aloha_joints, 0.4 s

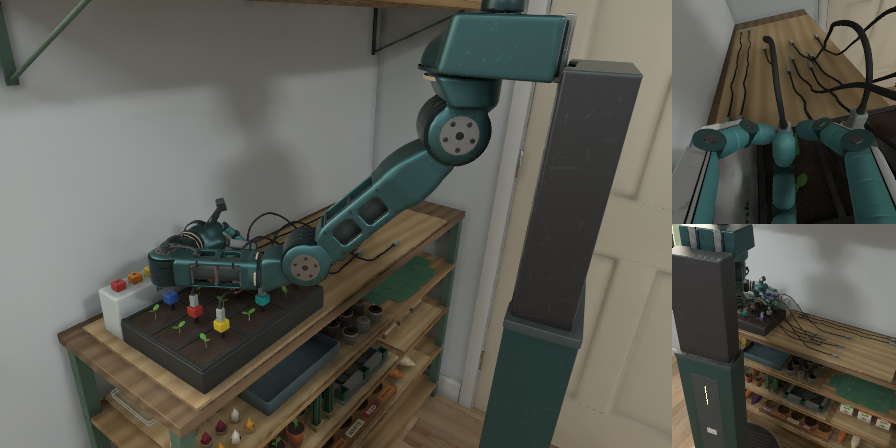R joints -27 38 53 -91 -99 -134, 532 -7 968, -19 -87 -46, -69 45 -57, 20, tips 0 -18 148, 20 11 152, 12 -7 129. Torso joints 675. Base. Camera -101 779 1476, 41 -82 -41, -89 -46 3
[-0.466, 0.668, 0.924, -1.586, -1.736, -2.345, 0.13, 0.000, -0.018, 0.148, 0.020, 0.011, 0.152, 0.012, -0.007, 0.129, 0.675, 0.000, 0.000, 0.000]

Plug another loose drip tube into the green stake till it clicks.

[-0.461, 0.663, 0.967, -1.569, -1.733, -2.401, 0.12, 0.000, -0.018, 0.148, 0.019, 0.012, 0.152, 0.010, -0.006, 0.132, 0.675, 0.000, 0.000, 0.000]
